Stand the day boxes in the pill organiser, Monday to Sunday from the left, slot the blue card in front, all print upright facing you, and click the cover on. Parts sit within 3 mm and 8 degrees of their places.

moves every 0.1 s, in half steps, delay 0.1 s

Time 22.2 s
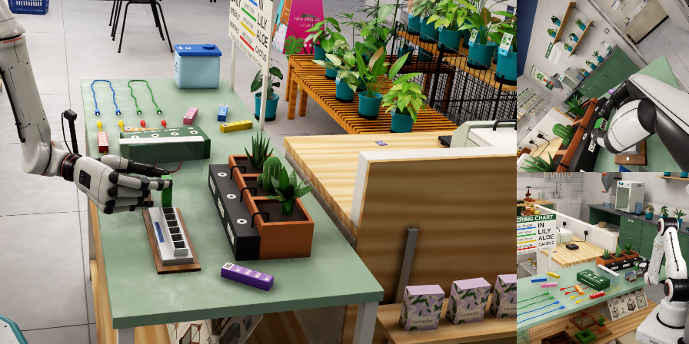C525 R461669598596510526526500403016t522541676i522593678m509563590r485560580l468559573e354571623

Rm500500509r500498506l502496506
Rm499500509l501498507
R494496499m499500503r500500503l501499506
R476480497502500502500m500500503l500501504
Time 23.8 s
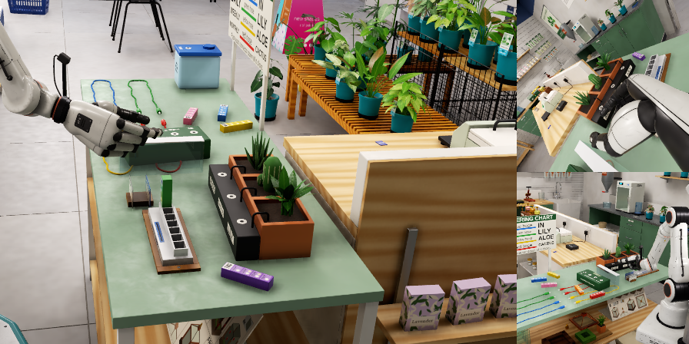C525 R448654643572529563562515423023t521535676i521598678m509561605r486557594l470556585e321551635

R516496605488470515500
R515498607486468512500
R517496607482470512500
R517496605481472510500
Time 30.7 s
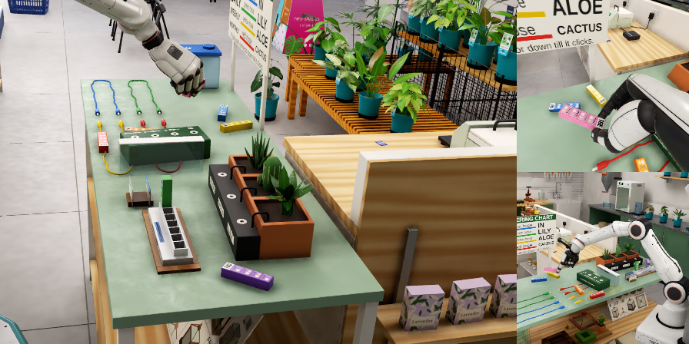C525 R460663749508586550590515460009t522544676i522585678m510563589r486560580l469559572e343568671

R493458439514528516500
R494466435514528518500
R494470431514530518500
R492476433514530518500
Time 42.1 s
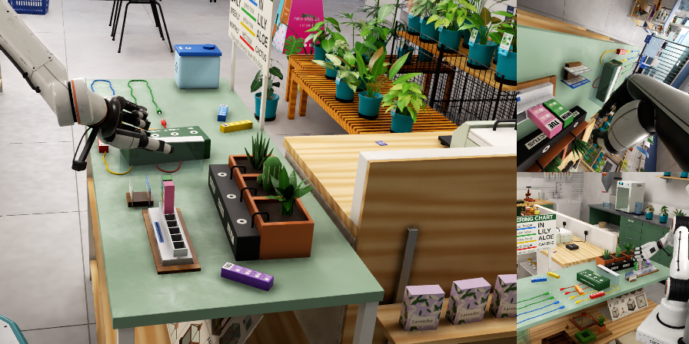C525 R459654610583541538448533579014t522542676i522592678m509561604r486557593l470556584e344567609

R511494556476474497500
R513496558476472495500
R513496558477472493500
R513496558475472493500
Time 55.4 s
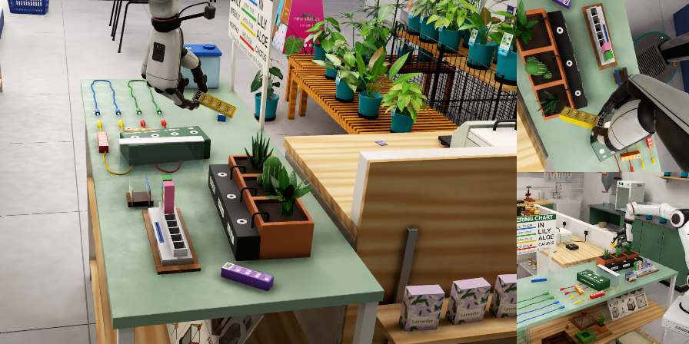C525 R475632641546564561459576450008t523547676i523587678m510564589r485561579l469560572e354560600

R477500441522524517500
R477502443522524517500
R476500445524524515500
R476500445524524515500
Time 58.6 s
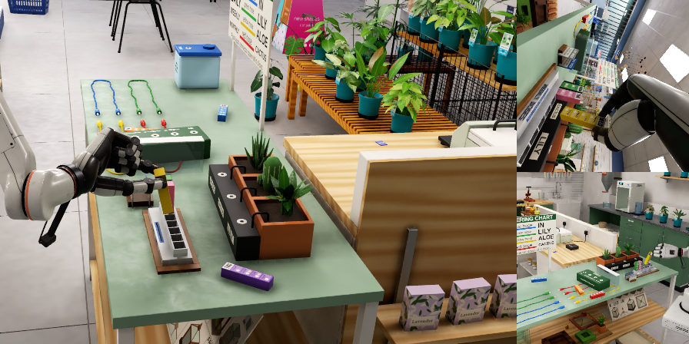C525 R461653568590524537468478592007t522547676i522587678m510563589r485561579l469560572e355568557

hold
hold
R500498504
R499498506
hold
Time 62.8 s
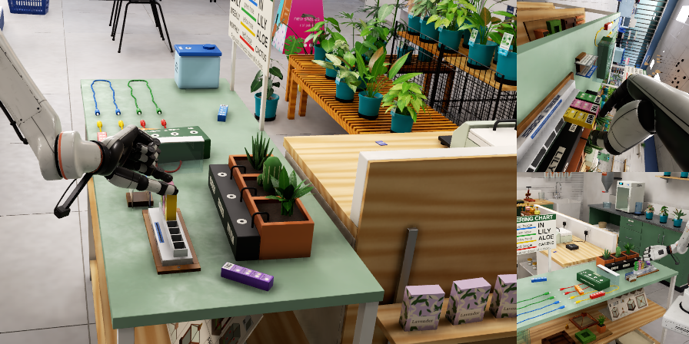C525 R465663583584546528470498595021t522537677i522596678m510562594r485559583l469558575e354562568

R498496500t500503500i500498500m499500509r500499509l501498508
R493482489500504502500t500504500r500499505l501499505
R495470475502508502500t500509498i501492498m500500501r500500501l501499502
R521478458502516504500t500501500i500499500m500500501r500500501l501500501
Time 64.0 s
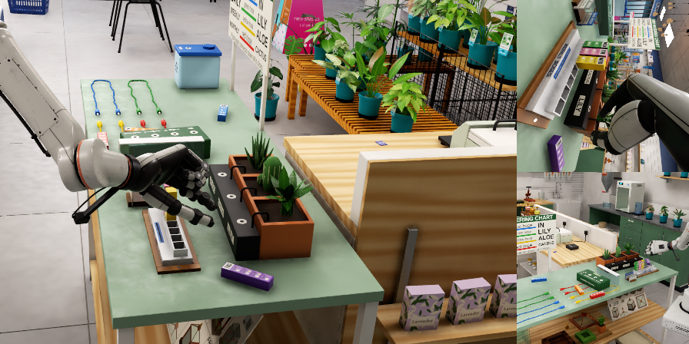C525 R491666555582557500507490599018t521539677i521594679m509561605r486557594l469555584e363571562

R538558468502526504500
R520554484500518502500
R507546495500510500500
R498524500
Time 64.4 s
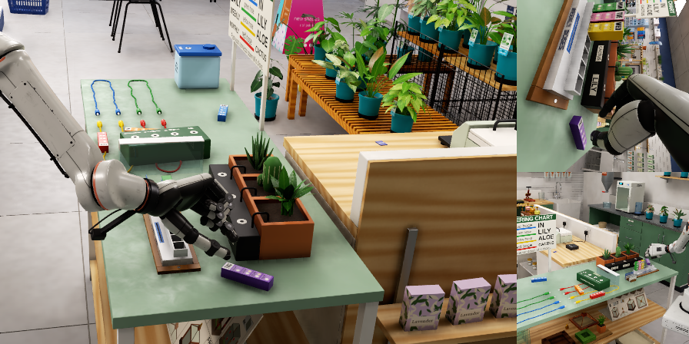C525 R500678546578561487525489596018t521539677i521594679m509561605r486557594l469555584e369579559

R496508502498502500500
hold
hold
R500508498
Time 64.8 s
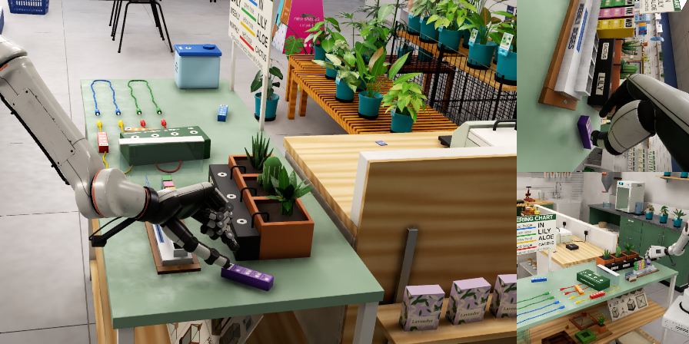C525 R500682546578561485527489596018t521539677i521594679m509561605r486557594l469555584e370580559

R500520496
R498528498
R498528500
R498524502
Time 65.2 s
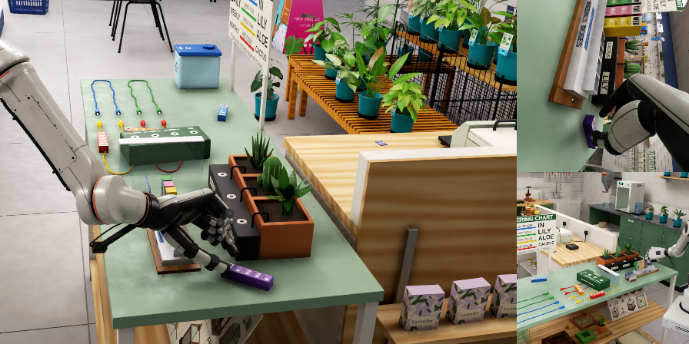C525 R501686545578561485527489596018t521539677i521594679m509561605r486557594l469555584e372582558

R498518502
hold
R498500500
hold
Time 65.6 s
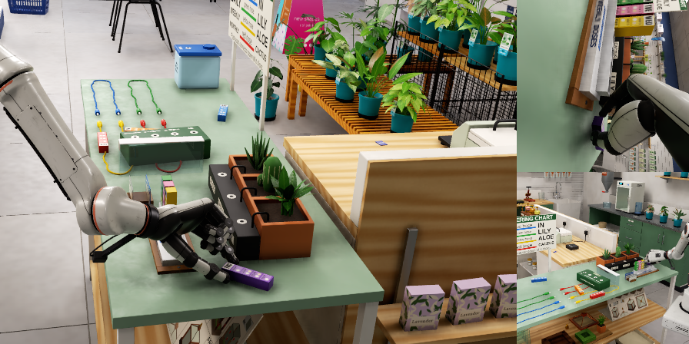C525 R501690546578561485527489596018t521539677i521594679m509561605r486557594l469555584e373584558

hold
Rt500503500i500495499
Rt500505500i500493499
Ri500494500
Rt500504500i500496500
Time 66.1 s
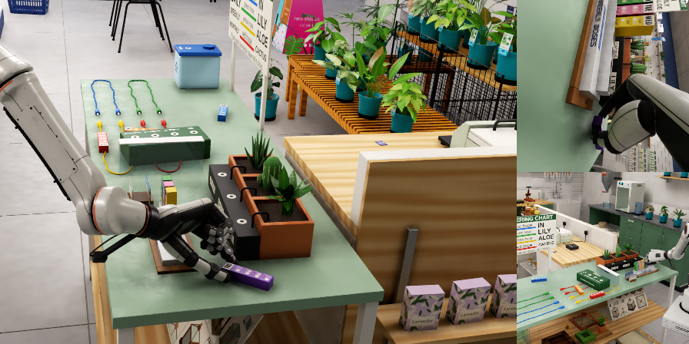C525 R501690545578561485527489596012t521542677i522589678m509561605r486557594l469555584e373584558

Rt500499500i500499500
Rt501509498i501491497m500500498r500500498l501500499
Rt502518495i503482494m500500495r500500496l501501496
Rt503526491i504476491r500500496
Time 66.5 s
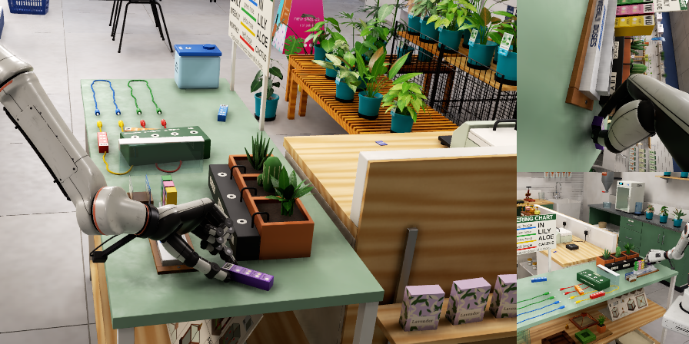C525 R501690545578561485527489596009t521543676i522587678m509562604r486557593l470555584e373584558

Rm500500495r500500496l501501496
Rt503526492i504477492m500500496r500500496l501501497
Rt502525492m500500496r500501496l501501497
Rm500500496r500501496l500501497
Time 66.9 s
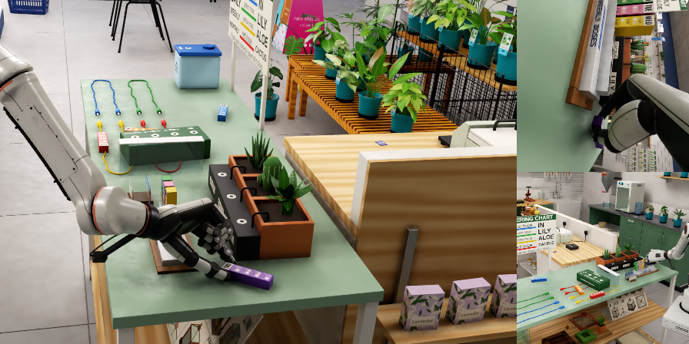C525 R501690545578561485527489596008t521545676i522586677m509562598r486557587l470557579e373584558

Rm500500496r500501496l500501497
R498494502498500498500m500500496r500501496l500501497
R496480502493498495500t503525492m500500496r500501496l500501497
R494466503485494494500m500501496l500501497
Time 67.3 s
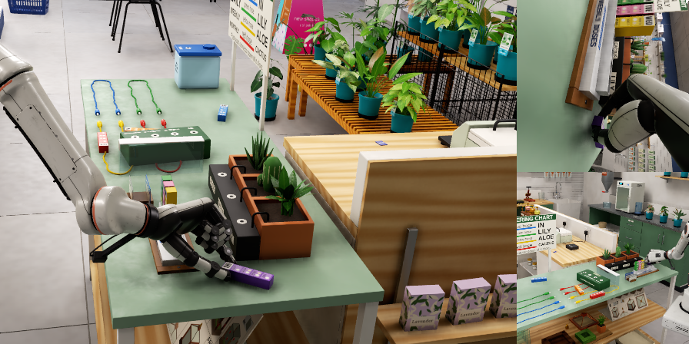C525 R501689545579560485526490596008t521545676i522586678m509562593r486558583l469558575e373584558

R491466505475492493500m500501497r499502498
R487478506468490494500
R485484508465488494500
R483484506465488494500m500501499r500502499
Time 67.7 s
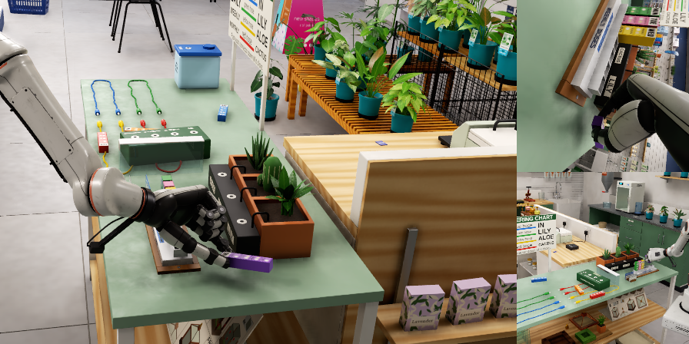C525 R499683546583552479520509598008t521545676i522586678m509563590r486560580l469559572e370578561

R483484506466488494500
R483484506466486496500
R481486506466486496500
R481486506466486496500
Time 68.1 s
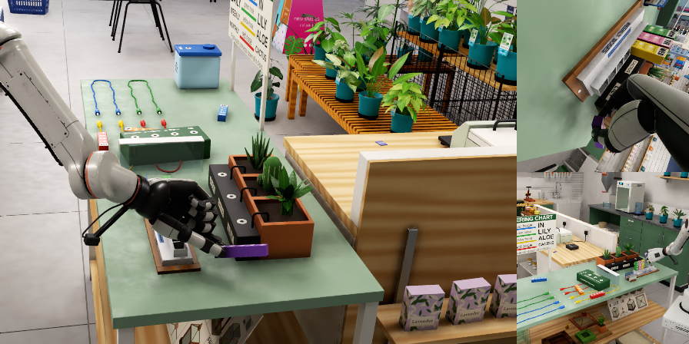C525 R496680547588541475511534594009t521545676i522586678m509564589r486561580l469559572e366572565

R481486506466486496500
R483484506466486496500
R483484506466486498500
R481486506466486498500
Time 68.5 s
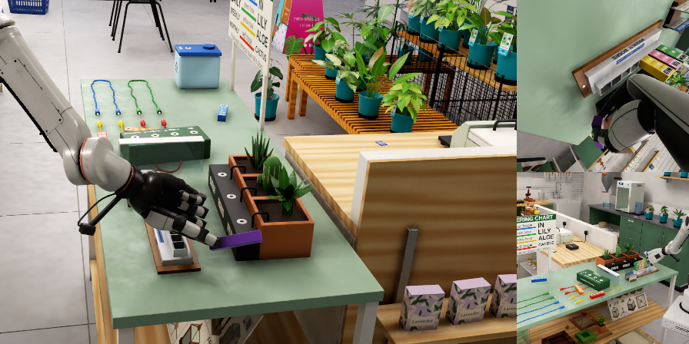C525 R493676548592531475503557582009t521545676i522586678m509564589r486561580l469559572e362568569

R481486506466484498500
R481486506468484498500
R483486504468484498500
R483486504466484498500
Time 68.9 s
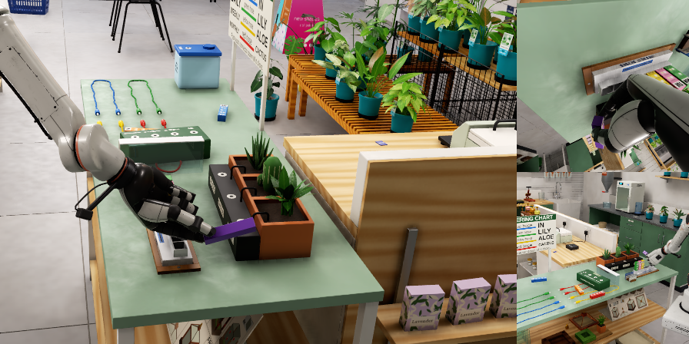C525 R489673549595524480495576565009t521545676i522586678m509564589r486561580l469559572e357564572

R481486504468484498500
R481484504468484498500
R481486504468484500500
R483486504468484500500
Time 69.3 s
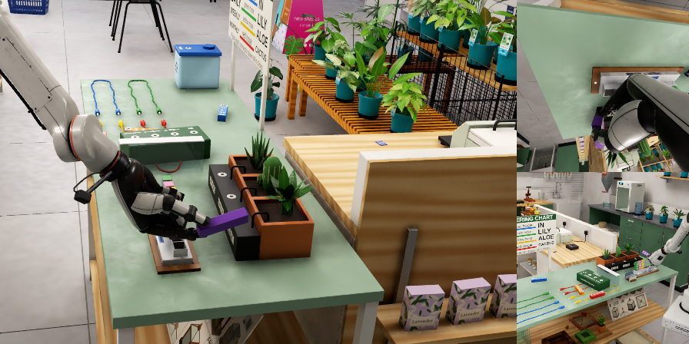C525 R486670550598518487489590542009t521545676i522586678m509564589r486561580l469559572e353560575

R483486504468484500500
R484486502468484500500
R482486502466484500500
R483484504468484500500
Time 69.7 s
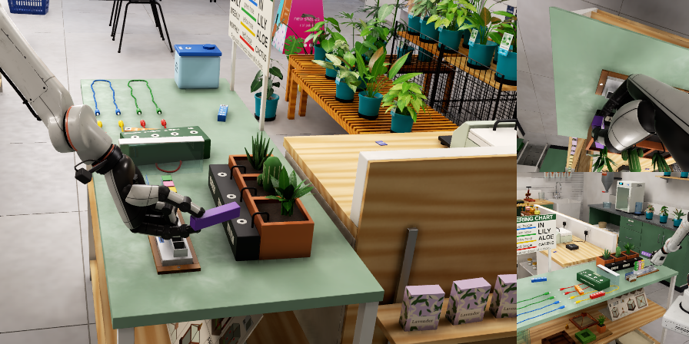C525 R482667551599515496485598517009t521545676i522586678m509564589r486561580l469559572e349558577

R483484504468484500500
R483484504468484500500
R481486504468484502500
R484482502468484502500
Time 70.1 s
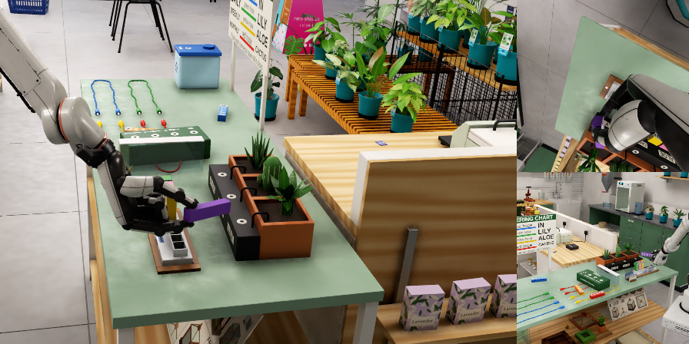C525 R479664553599516506485598490009t521545676i522586678m509564589r486561580l469559572e345555580

R484484502468482502500
R485484504468482502500
R483486504467484504500
R485482504467484504500
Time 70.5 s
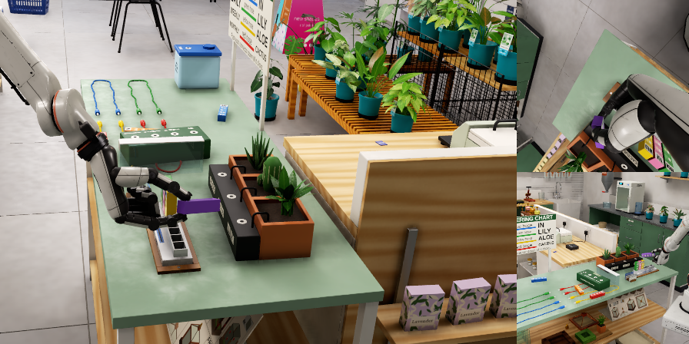C525 R475661554597521515486592463009t521545676i522586678m509564589r486561580l469559572e341553582

R485482504469484504500
R485482504469484504500
R485482504467482504500
R485482506467482504500
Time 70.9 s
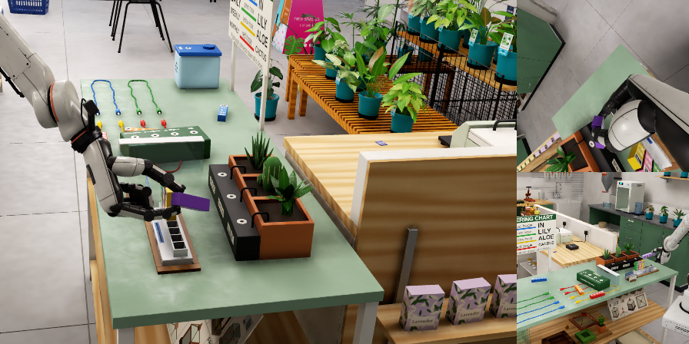C525 R472658555594528521490580440009t521545676i522586678m509564589r486561580l469559572e336551584

R485482506467484504500
R485482506469484506500
R485482506469484506500
R485482506467484506500
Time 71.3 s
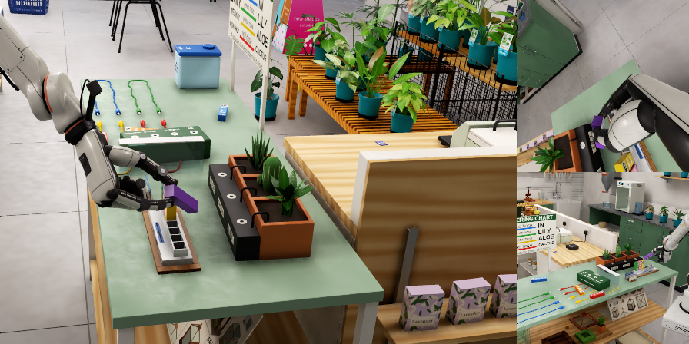C525 R468655556589538525496562421009t521545676i522586678m509564589r486561580l469559572e332550586

R485482508467484506500
R485484508469484506500
R487482508469484506500t504525492
R487482508467482506500
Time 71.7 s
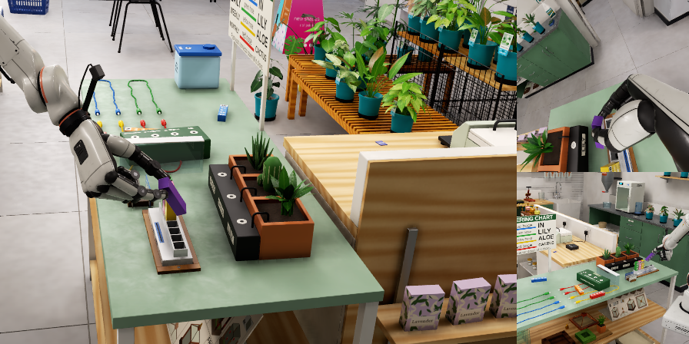C525 R465652558584549525505540408009t521545676i522586678m509564589r486561580l469559572e327549587

R487486510469484506500
R490490513469484508500
R500500514475486509500
R508510513481488508500
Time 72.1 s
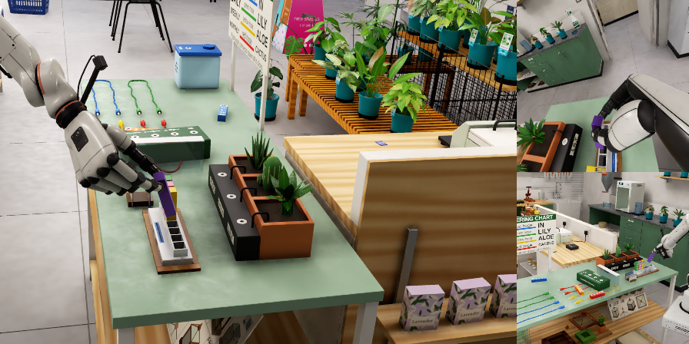C525 R462651560577560523515517403009t522545676i522586678m509564589r486561580l469559572e323548589

R507510509
R502504504498498500500
hold
R498498500500500500500
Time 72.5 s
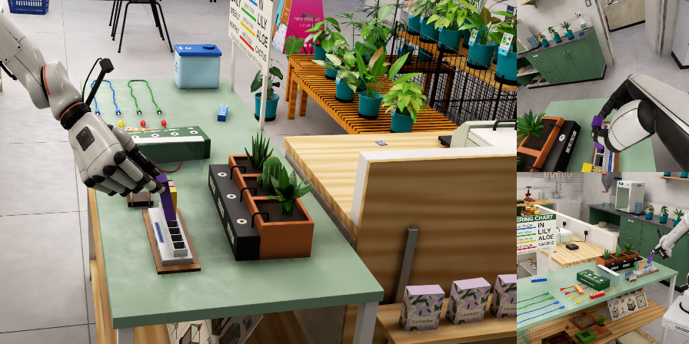C525 R463653561574563522519512402009t522545676i522586678m509564589r486561580l469559572e326548589

hold
hold
R502502514500498498500
R505508529
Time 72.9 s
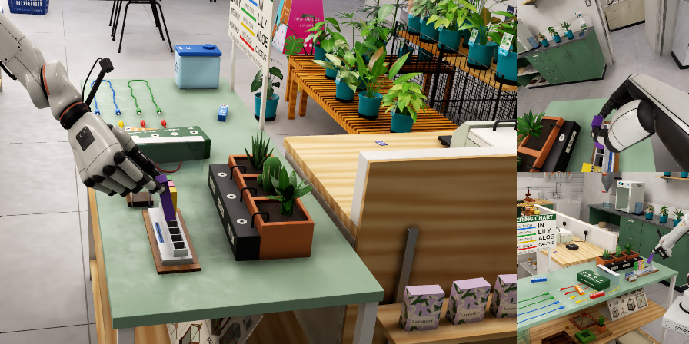C525 R464653561575563522519512402009t522545676i522586678m509564589r486561580l469559572e326548589

R504514535
R504516533
R503520527
R499520522500498500500
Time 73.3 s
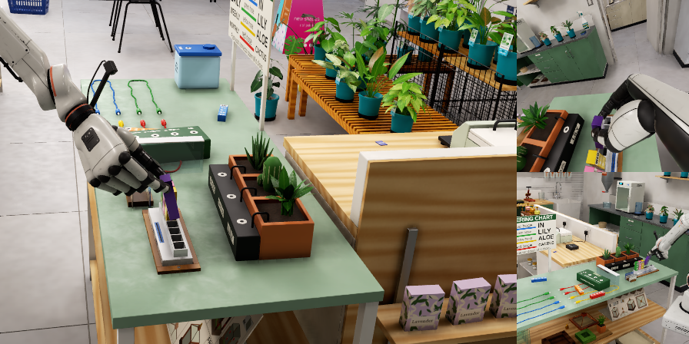C525 R465656569575563522519512403009t522545676i522586678m509564589r486561580l469559572e328549590

R498516514
R499514508
R498512502
R496508498
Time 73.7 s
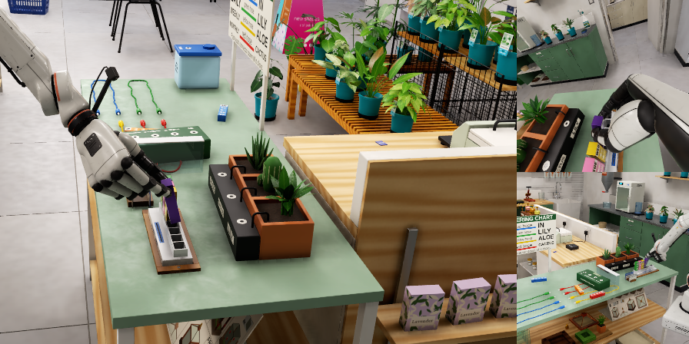C525 R465660571575563523520512403009t522545676i522586678m509564589r486561580l469559572e332550590

R495502493
R493500491
R491498489498500502500
R495498489493500505500
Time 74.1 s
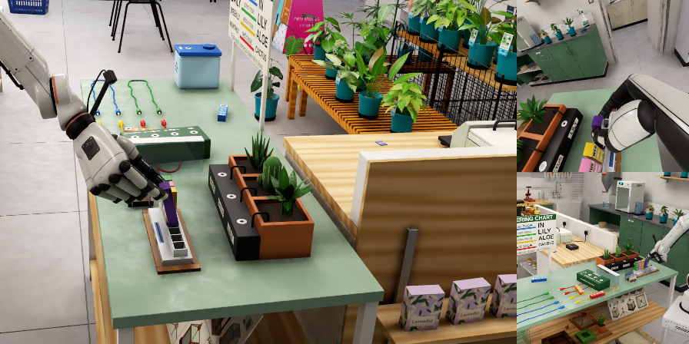C525 R464661570574563523520511403009t522545676i522586678m509564589r486561580l469559572e332550590

R504496500483500510500
R512494516474500515500
R517496526472502519500
R517498528474502517500
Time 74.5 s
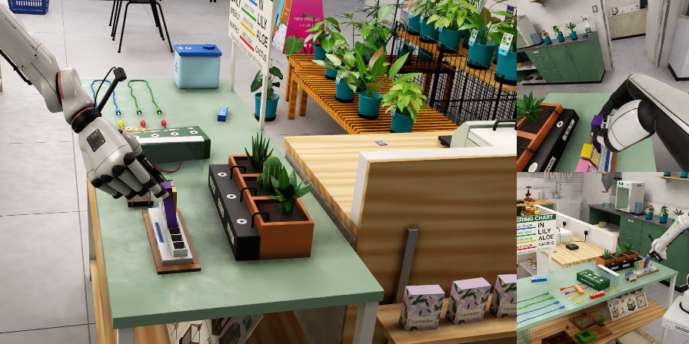C525 R465660571569571513520499402009t524545676i522586678m509564589r486561580l469559572e333550591

R515502526478500515500
R511506522482500512500
R506508517493500505500
R503510510502500498500
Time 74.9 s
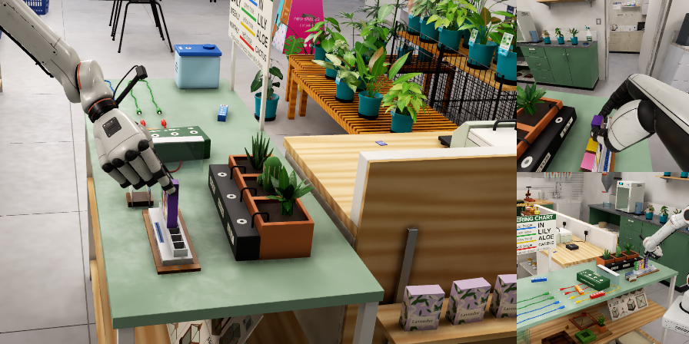C525 R468660575561579501519487403009t524545676i522586678m509564589r486561580l469559572e338552594

hold
Rt501524492i504476491
hold
hold
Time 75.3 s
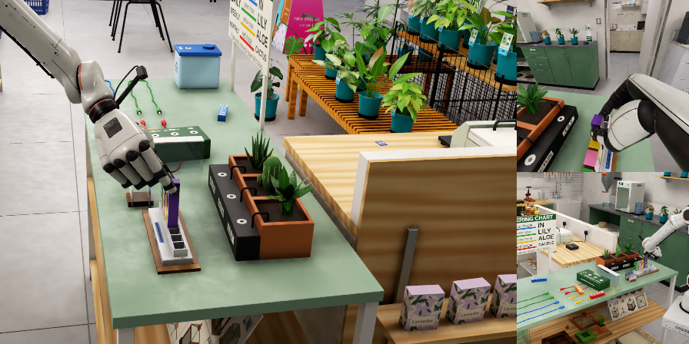C525 R468661576562578502519488403008t524546676i523586678m509564589r486561580l469559572e339552595

R498492496502498498500
R497478492506500497500t499524492
R492474481511500493500
R489480471515500490500
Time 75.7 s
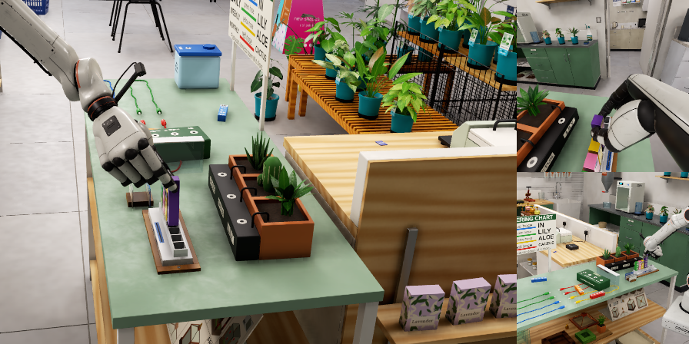C525 R468658575564577505519491402008t523545676i523586678m509564589r486561580l469559572e337551594

R486486464517500490500
R488486464517500490500
R486488464517500490500
R488488464516500488500
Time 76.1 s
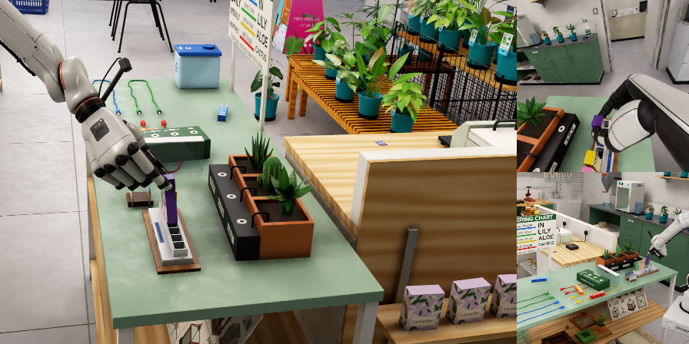C525 R466655568569571515519502402008t522546676i523586678m509564589r486561580l469559572e331549591

R486490466516500488500
R487490470515500492500
R490494481509502495500
hold
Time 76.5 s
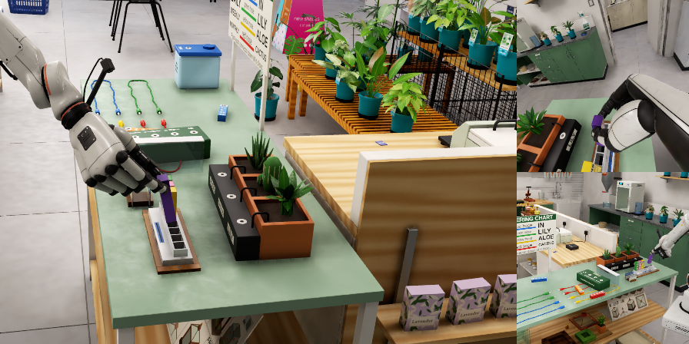C525 R464653561574563523520512403008t522546676i523586678m509564589r486561580l469559572e326548589

hold
hold
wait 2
R500500500
R500500498
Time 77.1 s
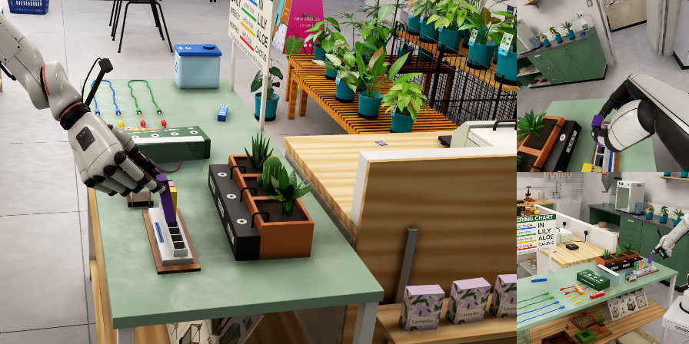C525 R464653561575563522519512403008t522546676i523586678m509564589r486561580l469559572e326548589

hold
hold
hold
R499500508504498500500
